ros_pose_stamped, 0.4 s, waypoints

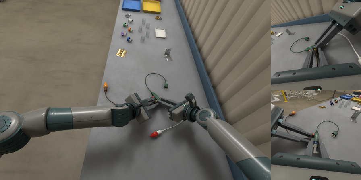R 729 -443 24, 64 49 -60, 58 -81 -5, 19. L 718 -404 24, 58 -63 -52, -80 -56 -22, 22. Camera 342 -268 626, 60 -5 -80, 3 -100 8
right_pose: {position: {x: 0.7288, y: -0.4425, z: 0.0237}, orientation: {x: -0.855, y: -0.262, z: -0.420, w: 0.157}}
right_gripper: {position: 0.0187}
left_pose: {position: {x: 0.7184, y: -0.4037, z: 0.0242}, orientation: {x: 0.747, y: -0.449, z: 0.471, w: 0.139}}
left_gripper: {position: 0.0220}

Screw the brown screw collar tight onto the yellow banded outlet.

right_pose: {position: {x: 0.7290, y: -0.4426, z: 0.0238}, orientation: {x: -0.855, y: -0.262, z: -0.420, w: 0.157}}
right_gripper: {position: 0.0000}
left_pose: {position: {x: 0.7228, y: -0.4011, z: 0.0243}, orientation: {x: 0.790, y: -0.370, z: 0.404, w: 0.274}}
